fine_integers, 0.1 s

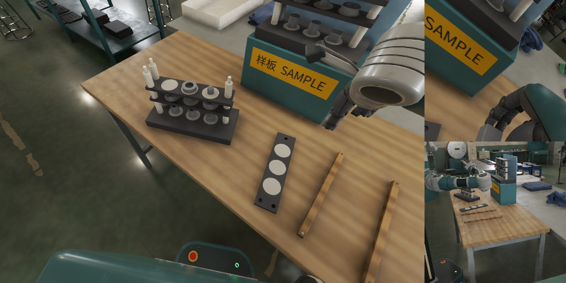R 446 -226 176, 0 -2 -100, 84 -54 1, 23, tips 15 26 124, 24 63 126, 6 64 125, -10 43 56, -22 42 51. Base. Camera 123 7 504, 54 10 -83, 17 -99 0
44556,-22627,17577,27463,14997,-169,2268,1523,2574,12435,2358,6279,12566,588,6406,12488,-1010,4260,5581,-2181,4151,5063,0,0,0

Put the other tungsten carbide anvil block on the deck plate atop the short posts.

44877,-16935,19015,27060,15803,-229,816,1732,4677,11782,2244,5126,12252,598,5466,12173,-1023,4282,5554,-2140,4152,5060,-2,-4,-2
